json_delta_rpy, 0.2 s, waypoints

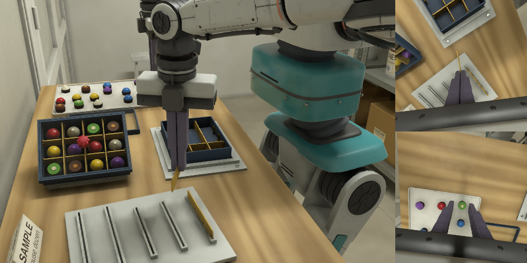R 323 -334 87, 0 0 -100, 14 99 0, 37. L 438 195 89, 0 0 -100, -86 52 0, 1. Base. Camera 647 807 475, -33 -83 -45, -93 37 0

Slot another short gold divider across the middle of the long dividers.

{"right": {"position": {"x": 0.0, "y": 0.1, "z": 0.0}}, "left": {"position": {"x": -13.9, "y": -26.7, "z": 1.0}, "rotation": {"roll": 0.1, "pitch": 0.5, "yaw": -9.5}, "grip": 0.00}, "base": {"forward": -0.2, "left": 0.0, "turn_left": 0.0}}
